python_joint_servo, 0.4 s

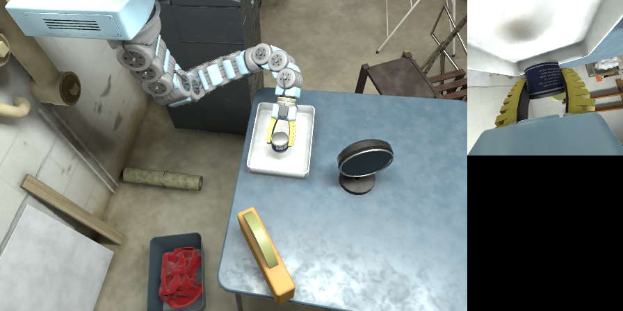R joints -10 6 -28 25 -118 -36 -106, 510 -35 805, -6 -81 -58, 100 -8 0, 57. Torso joints 133. Camera 606 -733 1888, -19 49 -85, 98 19 -11
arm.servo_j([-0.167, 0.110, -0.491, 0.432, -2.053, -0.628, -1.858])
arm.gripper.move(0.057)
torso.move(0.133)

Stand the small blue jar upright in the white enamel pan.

arm.servo_j([-0.120, 0.094, -0.497, 0.415, -2.020, -0.617, -1.778])
arm.gripper.move(0.047)
